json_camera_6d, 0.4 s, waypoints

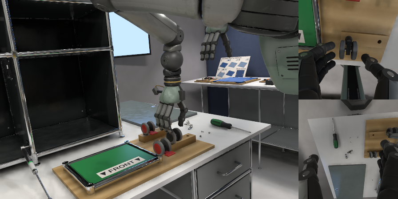R 282 -181 947, 9 98 18, -78 19 -60, 126, tips 0 -75 145, 23 74 147, 0 74 147, -23 74 147. L 88 92 848, 5 97 23, 78 -18 60, 55, tips 0 38 145, 23 -36 147, 0 -36 147, -23 -35 147. Base. Camera 371, -9 -98 -19
{"right": {"position": [0.282, -0.181, 0.947], "rotation": [0.621, 0.089, -0.779, -0.779, 0.185, -0.599], "gripper": 0.126, "thumb": [0.000, -0.075, 0.145], "index": [0.023, 0.074, 0.147], "middle": [0.000, 0.074, 0.147], "ring": [-0.023, 0.074, 0.147]}, "left": {"position": [0.088, 0.092, 0.848], "rotation": [-0.629, -0.150, 0.763, 0.776, -0.180, 0.604], "gripper": 0.055, "thumb": [0.000, 0.038, 0.145], "index": [0.023, -0.036, 0.147], "middle": [0.000, -0.036, 0.147], "ring": [-0.023, -0.035, 0.147]}, "base": [0.000, 0.000, 0.000]}

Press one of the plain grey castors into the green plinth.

{"right": {"position": [0.281, -0.181, 0.947], "rotation": [0.620, 0.088, -0.779, -0.779, 0.186, -0.599], "gripper": 0.126, "thumb": [0.000, -0.075, 0.145], "index": [0.023, 0.074, 0.147], "middle": [0.000, 0.074, 0.147], "ring": [-0.023, 0.074, 0.147]}, "left": {"position": [0.090, 0.124, 0.855], "rotation": [-0.626, -0.148, 0.765, 0.778, -0.186, 0.600], "gripper": 0.041, "thumb": [0.000, 0.030, 0.145], "index": [0.023, -0.027, 0.147], "middle": [0.000, -0.027, 0.147], "ring": [-0.023, -0.027, 0.147]}, "base": [0.000, 0.000, 0.000]}
